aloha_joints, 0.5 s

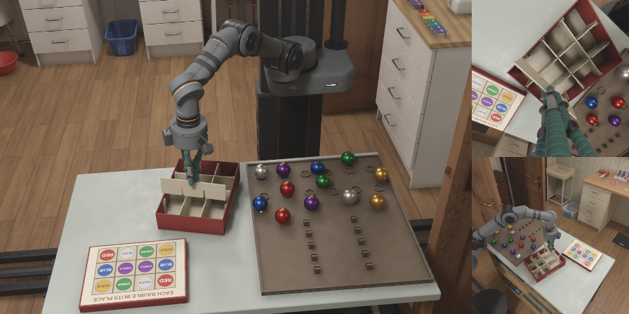R joints 25 14 49 61 -25 81 42, 565 -377 151, 0 -4 -100, -97 24 -1, 8. Torso joints 774. Base. Camera 1797 -290 1164, -79 3 -61, 7 100 -4
[0.435, 0.253, 0.853, 1.073, -0.439, 1.411, 0.740, 0.06, 0.774, 0.000, 0.000, 0.000]

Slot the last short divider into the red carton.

[0.420, 0.261, 0.882, 1.085, -0.443, 1.367, 0.780, 0.06, 0.774, 0.000, 0.000, 0.000]
